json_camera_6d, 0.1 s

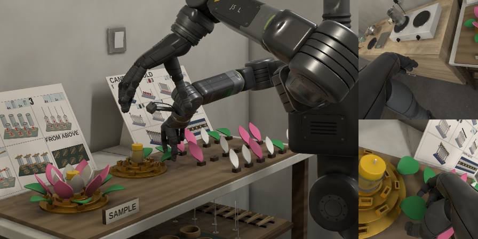R -29 105 1832, -1 97 23, -34 -22 91, 35, tips 15 12 124, 15 81 125, 7 43 74, -10 40 66, -21 39 60. L -43 -30 1149, 2 98 19, 100 -3 4, 96, tips 15 12 123, 21 -106 124, 4 -106 125, -13 -107 122, -28 -104 102. Base. Camera 504, -3 -98 -19
{"right": {"position": [-0.029, 0.105, 1.832], "rotation": [-0.939, 0.073, -0.336, -0.344, -0.222, 0.912], "gripper": 0.035, "thumb": [0.015, 0.012, 0.124], "index": [0.015, 0.081, 0.125], "middle": [0.007, 0.043, 0.074], "ring": [-0.010, 0.040, 0.066], "little": [-0.021, 0.039, 0.060]}, "left": {"position": [-0.043, -0.030, 1.149], "rotation": [-0.043, -0.189, 0.981, 0.999, -0.032, 0.037], "gripper": 0.096, "thumb": [0.015, 0.012, 0.123], "index": [0.021, -0.106, 0.124], "middle": [0.004, -0.106, 0.125], "ring": [-0.013, -0.107, 0.122], "little": [-0.028, -0.104, 0.102]}, "base": [0.000, 0.000, 0.000]}

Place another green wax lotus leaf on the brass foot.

{"right": {"position": [-0.028, 0.081, 1.827], "rotation": [-0.939, 0.074, -0.336, -0.344, -0.222, 0.912], "gripper": 0.030, "thumb": [0.015, 0.016, 0.124], "index": [0.015, 0.077, 0.125], "middle": [0.007, 0.043, 0.074], "ring": [-0.010, 0.040, 0.066], "little": [-0.021, 0.039, 0.060]}, "left": {"position": [-0.043, -0.030, 1.149], "rotation": [-0.043, -0.189, 0.981, 0.999, -0.031, 0.038], "gripper": 0.096, "thumb": [0.015, 0.012, 0.123], "index": [0.021, -0.106, 0.124], "middle": [0.004, -0.106, 0.125], "ring": [-0.013, -0.107, 0.122], "little": [-0.028, -0.104, 0.102]}, "base": [0.000, 0.000, 0.000]}
